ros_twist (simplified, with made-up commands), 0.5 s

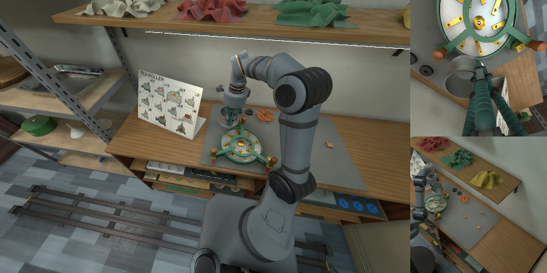R 514 144 140, 0 0 -100, -99 -16 0, 7. Base. Camera 12 182 675, 58 11 -81, 18 -98 0

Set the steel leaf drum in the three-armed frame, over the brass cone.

twist: {linear: {x: -0.210, y: -0.060, z: 0.038}, angular: {x: 0.00, y: 0.00, z: 0.00}}
gripper: {position: 0.000}
cmd_vel: {linear: {x: 0.000, y: 0.000}, angular: {z: 0.000}}
